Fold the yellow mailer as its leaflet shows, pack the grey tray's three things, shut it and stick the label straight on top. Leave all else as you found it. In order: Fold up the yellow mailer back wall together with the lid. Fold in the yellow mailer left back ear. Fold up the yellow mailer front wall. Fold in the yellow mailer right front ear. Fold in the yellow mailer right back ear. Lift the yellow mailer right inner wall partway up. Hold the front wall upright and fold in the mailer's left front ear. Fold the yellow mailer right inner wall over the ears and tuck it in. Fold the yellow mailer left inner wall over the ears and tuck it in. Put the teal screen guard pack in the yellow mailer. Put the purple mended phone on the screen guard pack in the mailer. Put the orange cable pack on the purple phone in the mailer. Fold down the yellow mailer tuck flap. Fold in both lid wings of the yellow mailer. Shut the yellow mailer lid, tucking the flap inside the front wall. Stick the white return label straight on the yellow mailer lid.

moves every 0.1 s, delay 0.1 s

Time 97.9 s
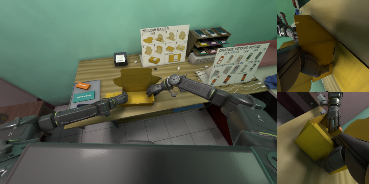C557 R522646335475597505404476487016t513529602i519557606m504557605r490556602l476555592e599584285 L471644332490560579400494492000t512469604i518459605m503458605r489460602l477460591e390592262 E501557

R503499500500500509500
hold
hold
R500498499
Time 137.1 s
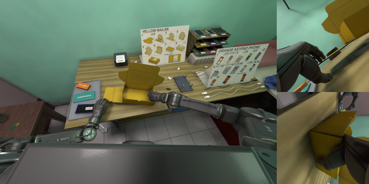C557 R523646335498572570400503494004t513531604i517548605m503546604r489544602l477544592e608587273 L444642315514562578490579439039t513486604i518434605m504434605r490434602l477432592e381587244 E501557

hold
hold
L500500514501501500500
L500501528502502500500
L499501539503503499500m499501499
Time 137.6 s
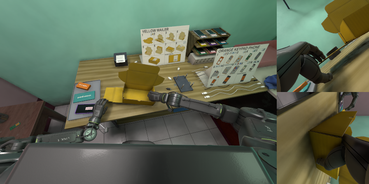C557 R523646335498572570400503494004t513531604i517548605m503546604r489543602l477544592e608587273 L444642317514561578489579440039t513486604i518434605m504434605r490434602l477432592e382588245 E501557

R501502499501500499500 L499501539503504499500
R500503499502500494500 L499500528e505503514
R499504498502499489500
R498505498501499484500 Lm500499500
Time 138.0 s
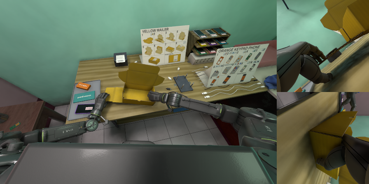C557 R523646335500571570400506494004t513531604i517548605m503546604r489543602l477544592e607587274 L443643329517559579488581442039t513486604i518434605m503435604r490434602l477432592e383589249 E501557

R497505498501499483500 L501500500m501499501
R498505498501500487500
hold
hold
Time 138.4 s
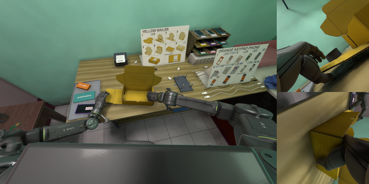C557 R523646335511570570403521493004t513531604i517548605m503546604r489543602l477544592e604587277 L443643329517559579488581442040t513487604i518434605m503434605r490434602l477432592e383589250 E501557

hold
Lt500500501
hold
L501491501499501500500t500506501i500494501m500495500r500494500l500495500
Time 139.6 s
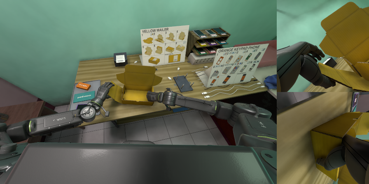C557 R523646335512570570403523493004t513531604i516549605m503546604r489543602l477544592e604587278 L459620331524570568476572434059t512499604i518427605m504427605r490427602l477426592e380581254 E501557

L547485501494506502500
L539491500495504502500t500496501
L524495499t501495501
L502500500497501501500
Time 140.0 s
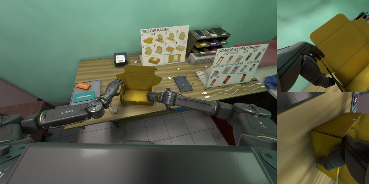C557 R523646335512570570403523493004t513531604i516548605m503546604r489543602l477544592e604587278 L471617332525574562472567432057t511497604i518427605m504427605r490427602l477425592e384584261 E501557

L478505501496501501500t502495500
L461511501495502502500
L453517501494502502500
Rt500528486i500483492 L453523500495502502500
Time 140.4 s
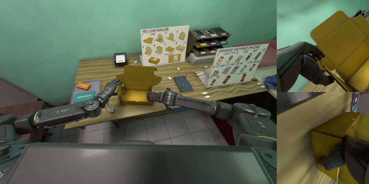C557 R523646335512570570403523494004t513531604i516548605m503546604r489543602l477544592e603587278 L465619332525577558469564429053t512493605i518427605m504427605r490427602l477425592e382581259 E501557

L455528500495502502500t501500500e487480483
L457520501493503504500t500502500
L457500504488505507500
L468479507485508509500
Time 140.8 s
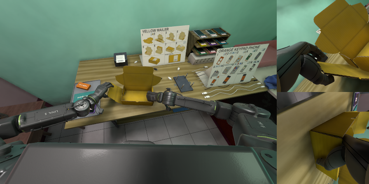C557 R523646335513570570403524494004t513530604i517548605m503546604r489543602l477544592e604588278 L450627332525582552465558426053t513493604i518427605m504427605r490427602l477425592e376573253 E501557

L488466509484510510500
L508463509485512510500
L518464509485515510500
L518466509486519510500e505468530
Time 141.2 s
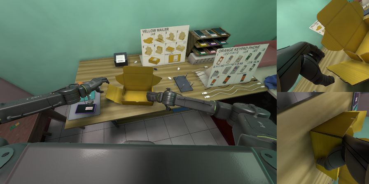C557 R523646335513570570403524494004t513530604i517548605m503546604r489543602l477544592e604588278 L445617334520592534451539422054t513494604i518427605m504427605r490427602l477425592e373561253 E501557

L514468507487523509500e507469529
L501479504493525506500
L488491500498527501500
L477502498503528497500
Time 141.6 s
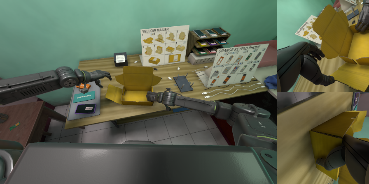C557 R522646335513570570403524494004t513530604i517548605m503546604r489543602l477544592e603588278 L447609336517597517430524433054t513494604i518427605m504427605r490427602l477425592e375551262 E501557

L468508498506531494500
L466513498508533492500
L468523499512533490500
L474534500515529488500
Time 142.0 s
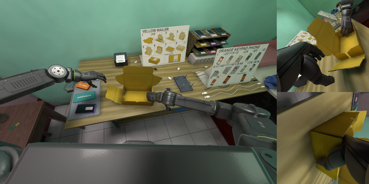C557 R523646335513570570403524494004t513530604i517548605m503546604r489543602l477544592e604588278 L436614335530594514411533467054t513494604i518427605m504427605r490427602l477425592e374555260 E501557

L483545501516522487500e511537512
Rt500528486m501495498r501499500 L491548501515515487500e514542513
L497536500511508491500e511533507
hold
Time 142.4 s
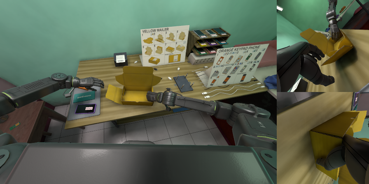C557 R523646335513570570403524494004t513530604i517548605m503546604r490543602l477544592e604588277 L432628336547586521413549493054t513494604i518427605m504427605r490427602l477425592e378567263 E501557

hold
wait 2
L501499500
hold
L503508501500501499500
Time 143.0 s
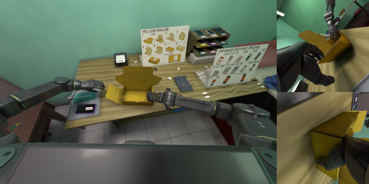C557 R523647335513570570403524494004t513530604i517548605m503546604r490543602l477544592e604588277 L432630336548585523414550495054t513494604i518427605m504427605r490427602l477425592e379569263 E501557

L507521502500502497500e511522507
L515526503501502494500e515532508
L525521502503502492500e516534505
L532507501504503489500e515530502
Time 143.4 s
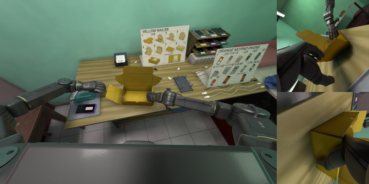C557 R523646335513570570403524494004t513530604i517548605m503546604r490543602l477544592e604588277 L435636337552583523416554496054t513494604i518427605m504427605r490427602l477425592e382577266 E501557

L535493500505504488500e514527500
L541490500504506487500e517529502
L543489501504508486500e521531504
L541490501505509486500m501500500e526532507
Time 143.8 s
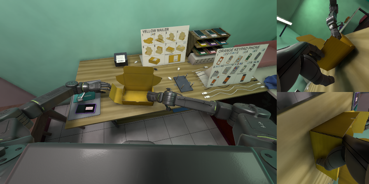C557 R523646335513570570403524494004t513530604i518548605m503545604r490543602l477544592e604588278 L444634338563574524423564502055t513494604i518427605m503426605r490427602l477425592e386584266 E501557

L539492501505509487500e529532508
L537496500504508492500e526525508
L536499500503507498500
L535501499502504505500i500499500m500501500
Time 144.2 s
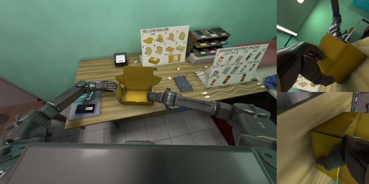C557 R523646335513570570403524494004t513530604i518548605m503545604r490543602l477544592e604588277 L457631338575563521434574513054t513494604i518428605m504426605r490427602l477425592e394594268 E501557

L534503499501502512500e506503505
L527502498501500512500i500499501e503502502
L517501499
L508500499501499504500
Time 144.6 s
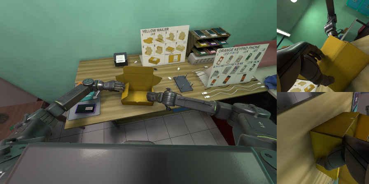C557 R523646335513570570403524494004t513530604i518548605m503545604r490543602l477544592e604588278 L468632338570569519428568517054t513494604i517428605m504427605r490427602l477425592e397596270 E501557

Li500498500
hold
hold
L509506500500497512500t500496500i501501500m500503500r500503500l500503500
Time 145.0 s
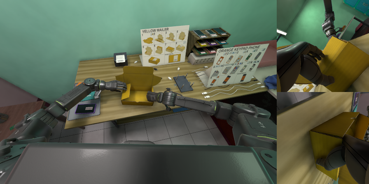C557 R523646335513570570403524494004t513530604i518548605m503545604r490543602l477544592e603588278 L470632338568571520426565517054t513494604i517427606m504427605r490427602l477425592e397596270 E501557

L516511500500495523500t500495500i501503500m500505500r500505500l500504500
L518514500501493530500t500495500i500503500l500504500
L513515500502493531500t500495500i500504500m500505500r500505500l500504500
L507515501504493530500t500496500i500500499m500505500r500505500l500504500
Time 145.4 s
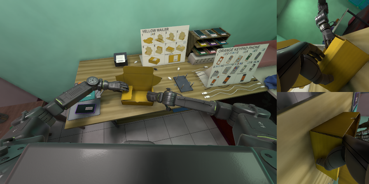C557 R523646335513570570403524494004t513530604i518548605m503545604r490543602l477544592e604588278 L473636338551583522414550513048t513490604i518428606m504431605r490431602l477429592e396592272 E501557

L504515501504493529500t500496500i500498500m500505500r500505500l500504500
L502514501505493528500t500496500m499500500r500505500l500504500e502476523
L501514500504494527500t500496500m500499500r500505500l500504500
L500512500504495524500t500496500r500505500l500504500
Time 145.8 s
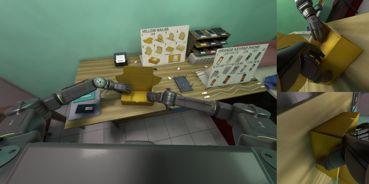C557 R523646335513570570403524494004t513530604i518548605m503545604r490543602l477544592e603588278 L474641339519594528402518507042t513486604i518428605m503434605r490436602l477434592e394584278 E501557

L499511501504495520500t500496500r500505500l500504500
L498507501504497515500t500496500r499500500l500504500
L497505500504499509500t499496500r500499500l500504500
Lt499496500l500505500
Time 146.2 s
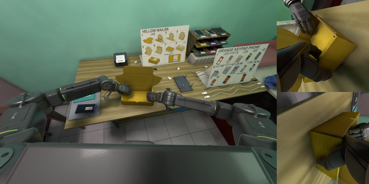C557 R522646335513570570403524494004t513530604i518548605m503545604r490543602l477544592e603588278 L473645339494594533400493502038t513481605i518427606m504433605r490442602l477439592e396581283 E501557

L498502500501500502500t500496500l500505500
Lt500496500l500505500
Rt501529485m500496498 Lt500496500l500505500
Lt500501500r500496500
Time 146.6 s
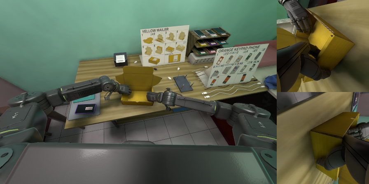C557 R522646335513570570403524494004t513530604i518548605m503545604r490543602l477544592e603588278 L472645339491593535401489502034t513477605i518427606m504433605r490440602l477445592e396581284 E501557

Lt501490497i500506500m500503500l500488500
L499501500t502479492i500512499m500506499
L497500500t503472487i499516498m500509498r500500501
L497499499500501500500t503474488m500509498r500502500
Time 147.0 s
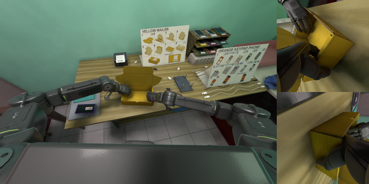C557 R523646335513570570403524494004t513530604i518548605m503545604r490543602l477544592e603588278 L472645339490593534401489502028t513474604i518431605m504434605r489436602l477438592e396581283 E501557

Lt503475489i499513498m500511498r500504500l500501500
Lt503477490i500513498m500511497r500504499l500502500
Lt503477490i500513498m500511497r500504499l500503500
Li500513498m500511497
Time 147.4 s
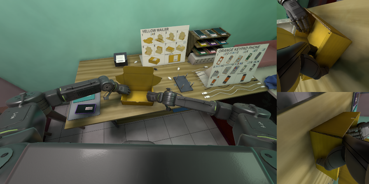C557 R523646335513570570403524494004t513530604i518548605m503545604r490543602l477544592e603588277 L471645339491593534401489503021t513469603i517435605m503437605r489439602l477436592e396581283 E501557

Lt503477489
hold
Li500510498
Lt503476488i500511497m500509497r500502500l500502500
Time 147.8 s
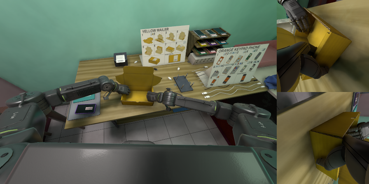C557 R523646335513570570403524494004t513530604i518548605m503545604r490543602l477544592e604588277 L470645339490593534401489502016t513468603i517438605m503440605r489441601l477437592e396581283 E501557

Lt503476489
Lr500502500l500502500
Lr500502500
L503499499r500502500
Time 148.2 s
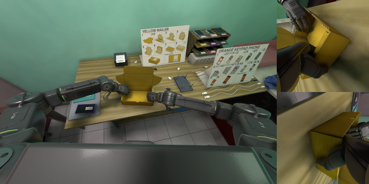C557 R523646335513570570403524494004t513530604i518548605m503545604r490543602l477544592e604588277 L470646339490593534401489502011t512466602i518441604m503442604r489443601l477439592e396581283 E501557

L501498499i500507499r500502500
L499498499r500501500
L496498500t504479490i500507499m501507498r500503500l500502500
L495498500i500507498m501508498l500503500
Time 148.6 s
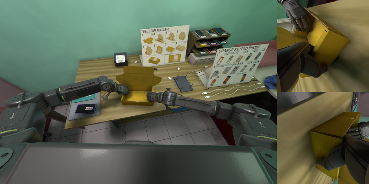C557 R523646335513570570403524494004t513530604i518548605m503545604r490543602l477544592e604588277 L469645339490593534401489502006t512462601i518443604m503444604r489444601l477439592e395580282 E501557

L494498500i499508498
L493498500t503483492i499509497m500510497r501504499l500502500
Lt502484492i499511497r501505499
Lm500512496l500501500
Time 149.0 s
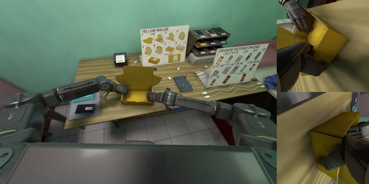C557 R522646335512570570403523494004t513531604i518548605m503546604r490543602l477544592e603588278 L467645339491593534401489503004t513459601i517442605m504443605r490443602l477442592e394580282 E501557

Lr500506498
hold
Lt502486493i500512496
hold
L498500500501500501500t501490496i500510497m500508497
L501500498503501501500t501494497i499508498r500505498
L504501496507502501500t500496498i499506498m500510496
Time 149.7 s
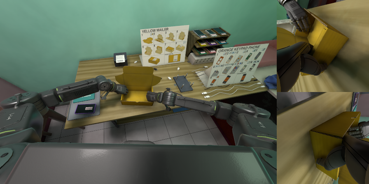C557 R522646335512570570403523494004t513531604i518548605m503546604r490543602l477544592e603588278 L467645339491593535401489503004t513459602i518442605m504443605r489443602l477443592e394580282 E501557

L506502495513502500500t500497499i499505499m500509497r500504499
L506502495517503500500m500507498r501502499l500501500
L506502495520503501500i500500501m500504499
L505501496520503501500i500499500r500499501l500502500
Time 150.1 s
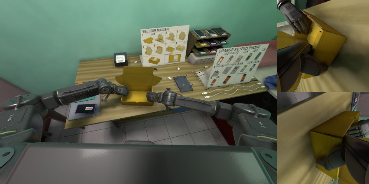C557 R523646335513570570403524494004t513531604i518548605m503546604r490543602l477544592e604588277 L469645338491587548401487505006t512464603i517445604m503447604r490447601l477443592e393582278 E501557

L505500496519502502500t501494498m500501500r500498501
L504499497515502501500t501495499i500498500m501500500
Lt501497499i500497501
Li500497501m500499501
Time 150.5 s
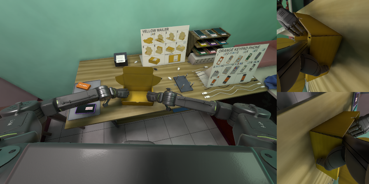C557 R523646335513570570403524494004t513531604i518548605m503546604r490543602l477544592e604588278 L470645338490576564401484504009t513467605i517443604m504447604r490445602l477445592e392586274 E501557

Lt500507500i501504501m500501501r500503501l500501500
Lt499508500i500507501
Lt499508499i500506500
Lt500504500
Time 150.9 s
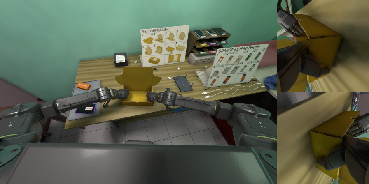C557 R522646335513570570403524494004t513531604i518548605m503546604r490543602l477544592e603588278 L470645338491575566401484504014t513473605i518446606m504447605r490447603l477446592e392586274 E501557

Lt501500500
L500500500t500498500
L500501500
hold
hold
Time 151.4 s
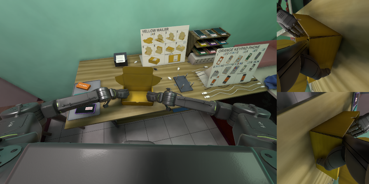C557 R522646335513570570403524494004t513531604i518548605m503546604r490543602l477544592e603588278 L470645338491575566401484504014t513474604i517447605m504448605r490448603l477446592e392586274 E501557

hold
Lt500498500i500503500m500502500r500502500l500502500
Lt501496499i500502499m500501499
Lt501487496i500507498m500503499r500505500l500505500
Lt503478491i500512496m500505498
Lt503475487i499515494m500507497
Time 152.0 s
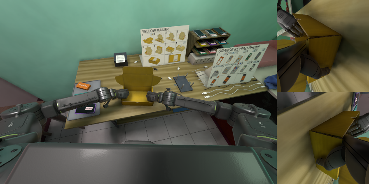C557 R522646335513570570403523494004t513531604i518548605m503546604r490543602l477544592e603588278 L470645338491575566401484504007t513469603i517450605m504450604r490451603l477449592e392586274 E501557

Lt503477488i499514494
Lt502479490m500506498r500505498l500502500
L501499499502500501500t502481491i500513495m500505498
L501499499504500501500t502483493i500512496
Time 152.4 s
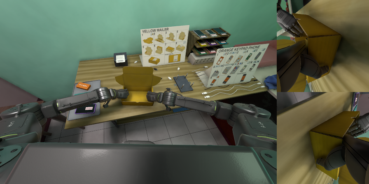C557 R523646335513570570403523494004t513531604i518548605m503546604r490543602l477544592e604588278 L470646338491575566401484504004t513467603i517450605m504451604r490452603l477451592e392586274 E501557

L501501499505501501500t501485494i500509497m500503499r500503499
L501502499506501501500t501488495i500508497m500502499
L501505499t501490497i500507498r500502499
L501507499503500501500t500492497i500505498m500501499
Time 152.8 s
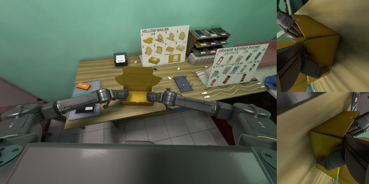C557 R523646335513570570403524494004t513531604i518548605m503546604r490543602l477544592e603588278 L470646338491571570402483504005t513468603i517450605m503451604r489453602l477453592e392588272 E501557

L500509500501500502500t500493498m500501500
L500511500i500504499m500500501
L500511500t501490497r501500500
L499511500501500502500t502488496i500505499m500501500r501501500
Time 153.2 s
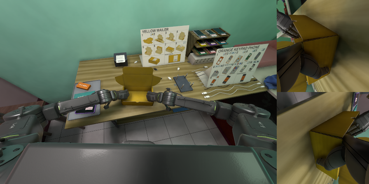C557 R522646336513570570403523494004t513531604i518548605m503546604r490543602l477544592e603588278 L470646338490570570402482504006t512470604i517451604m503452604r489454602l477453592e392588273 E501557

L499509501t503488496
L499507501t503490497i500504499
L499502501502500498500t503491498i501503499
L498498501502500497500t503492498m500500499
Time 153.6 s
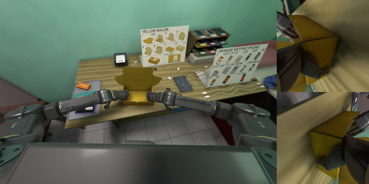C557 R522646336513570570403523494004t513531604i518548605m503546604r490543602l477544592e603588278 L470647338489571570402480504006t511470604i517452605m503452605r490455602l477453592e393589273 E501557

L498498501502500497500
Lt502494498i500503499
Lt501494498
L500500500t500493497i499504498
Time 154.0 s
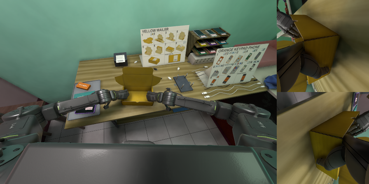C557 R522646335513570570403523494004t513531604i518548605m503546604r490543602l477544592e603588278 L470646338491571570401483504006t512470604i518450605m503451604r490454602l477453592e392588272 E501557

Lt500491497i500506498r500502499
Lt500489497i500507498m500502500
R501503499t500515494i499491497m501497499r500499500 Lt500495499i500503499m500501500r500501499
R501501499t500501500i500499500m500499500r500499500 L500499500t500501500i499500500m500500499r500500501
R501499500t500499500i500501500m500501500r500501500l500501500 Li500499500m500499500r500499500l500499500
Rt500499500i501502500m500502500r500502500l500502500 Lt500502500i500498500m500498500r500498500l500498500
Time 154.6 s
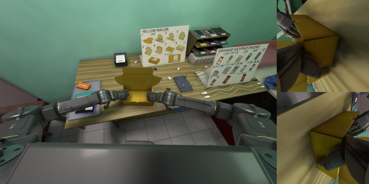C557 R522646335513570570403524494006t513529604i517549605m503546605r490543603l477544592e603587278 L470646338490570571401483503007t512470604i517450605m503451604r490453603l477453592e392588271 E501557

Rt500499500i500502500m500503500r500503500l500503500 L499494500496499498500t500502500i500498500m500497500r500497500l500497500
R501500499t499498500i500502500m500503500r500503500l500504500 L499483499488495495500t500503500i500497500m500496500r500497500l500496500
Rt499491500i500509500m500509500r500509500l500509500 L497471498479495491500t500509500i500492500m500491500r500488500l500490500
Rt499484500i500514500m500511500r500519500l499515501 L494461496472498488500t500515501i500487500m500487501r500483500l500483500
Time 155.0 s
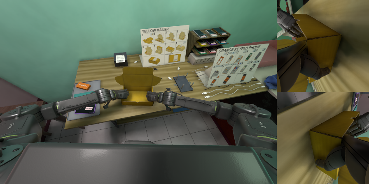C557 R523646335513570571403524494010t513528604i518551605m503549605r490546602l478547592e604587277 L470644338491573567401485502012t512472604i517447605m503448604r490451603l477450592e391587272 E501557

R500494499496502503500t500477499i500518500m500516500r500522500l499520501 L491454494468502485500t500519501i500482500m500483501r500479500l499481500
R499484499489507509500t500480499i500516500m500513501l499516501 L488449493467505483500t500520500i500481500m500482501r500484500l500482499
R501471498481509515500t500492500i500513500m500511501r500509499l500512499 L489455493472498482500t500520500i500482500m500480500r500482500l500484497
R505460496474506519500t500500501i500503500m500506500 L491471493480482485500t500518499i500485500m500481500r500480499l501486495
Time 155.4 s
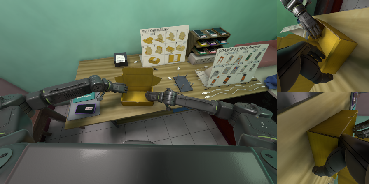C557 R523644335512573567402521495047t513507604i518569605m503565605r490567603l476567593e604586277 L467631335503592540400501504048t512491605i518429605m503431605r490430603l476429592e387573276 E501557

R508452494469501520500t500504501i500499500 L492487493486465490500t500513499m500486500l500490495
R512447493467496521500i500497500r500501500 L492497493489455494500i500494499l500493497
R513452493474499522500 L493500492491452496500i500497499
R514464495486508521500 L493500493491452496500l499496498
